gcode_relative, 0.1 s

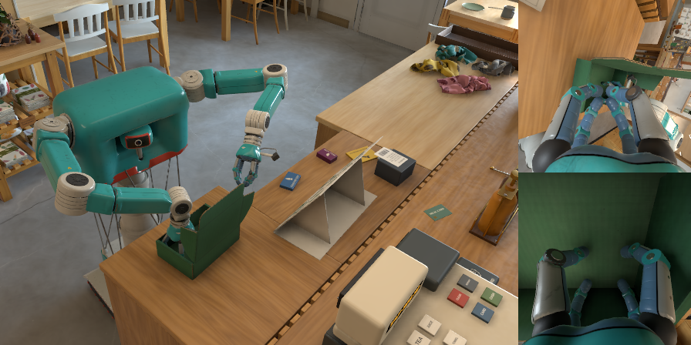R 473 -93 815, 0 -1 -100, -58 -82 0, 62, tips 0 -37 123, 38 0 123, 0 38 123, -38 0 122. L 495 145 989, 39 -62 -68, 85 -4 52, 11, tips 0 12 123, 12 0 123, 0 -12 123, -12 0 123. Base. Camera 1348 -644 1973, -55 55 -63, 68 73 5

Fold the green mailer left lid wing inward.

T1 G91 G1 X0.0 Y0.0 Z0.0 A0.0 B0.0 C0.0 S61.7
T2 G91 G1 X15.0 Y5.5 Z-0.4 A-1.1 B-0.5 C-0.5 S11.7
